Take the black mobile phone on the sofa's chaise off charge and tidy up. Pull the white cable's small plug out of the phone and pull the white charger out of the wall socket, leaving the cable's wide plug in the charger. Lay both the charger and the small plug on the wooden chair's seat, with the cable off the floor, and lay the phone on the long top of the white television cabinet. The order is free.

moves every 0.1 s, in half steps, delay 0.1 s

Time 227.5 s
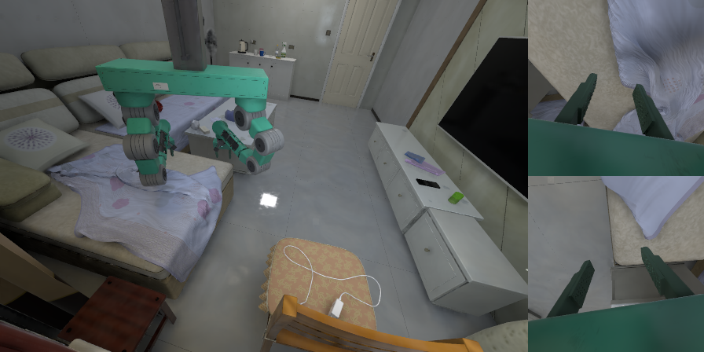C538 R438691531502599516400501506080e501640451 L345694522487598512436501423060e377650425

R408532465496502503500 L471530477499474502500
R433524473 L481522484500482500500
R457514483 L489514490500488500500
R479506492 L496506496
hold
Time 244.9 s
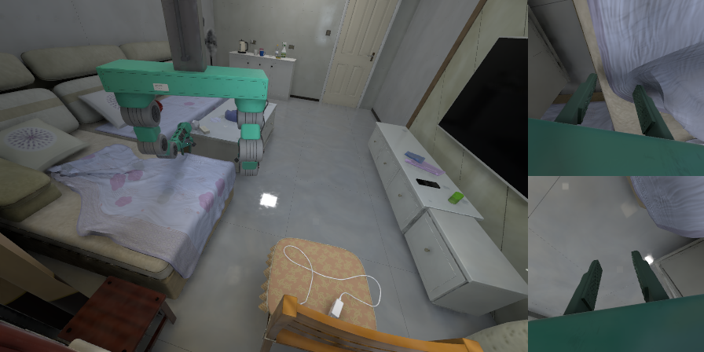C538 R480730554506599509417500556050e489651456 L352725587486598510441500419060e368653487

R500498500
R501488498 L501490498
R502474496 L503476495
R505456494 L504456488
R506440492 L504444484
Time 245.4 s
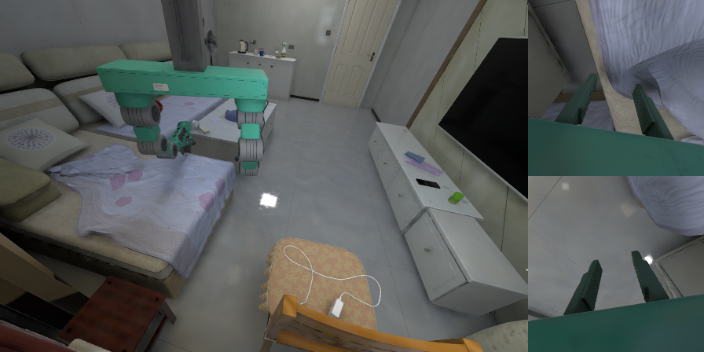C538 R480727554506599509417500556050e489650456 L352722586486598510441500419060e368653486

R504432491500498500500 L503434481
R504432491 L501436476
R500428491500494500500e501490489 L495438466500500500500
R496426489500488500500e503498490 L486440451
R488416488501478498500e504502488 L476442432
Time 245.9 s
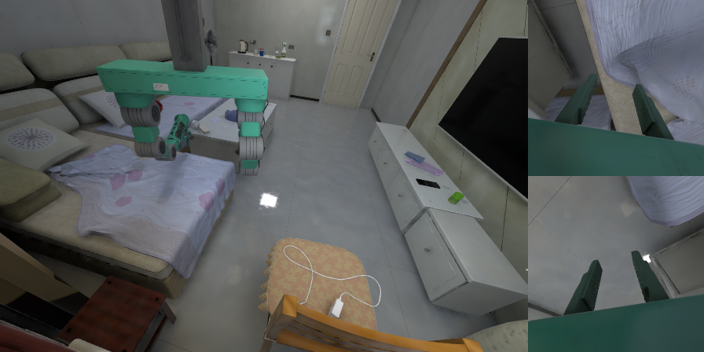C538 R481709552506599510415499553050e489646452 L352705580486598511441500419060e368653480

R482404487503468499500e504510491 L468446417501500503500
R476394486505462498500e506508496 L463448408
R473394487505458498500e506498501 L465450409501500503500
R473398487504458497500e504490506 L464452415e506500434
R476408490504462497500e503492513 L467458423499498502500e509500442
